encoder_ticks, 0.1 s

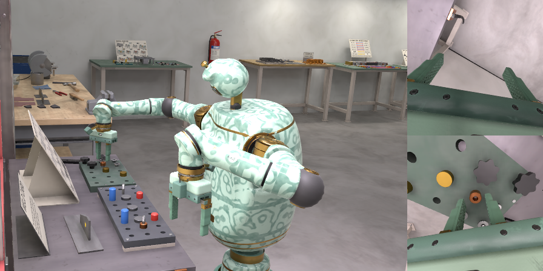R joints 83 86 -76 84 -125 105 -80, 421 -591 72, 0 -1 -100, 70 -71 0, 36. L joints 113 81 -84 118 150 -134 108, 390 400 196, -1 0 -100, -34 94 0, 110. Torso joints 275. Base. Camera 819 1518 728, -37 -90 -25, -93 36 6
2991,3022,1187,3001,630,3247,1141,36,3332,2975,1089,3388,3758,524,3272,110,275,0,0,2048

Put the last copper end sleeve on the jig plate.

2988,3021,1186,3001,632,3241,1145,36,3332,2974,1089,3388,3758,524,3272,110,275,0,0,2048
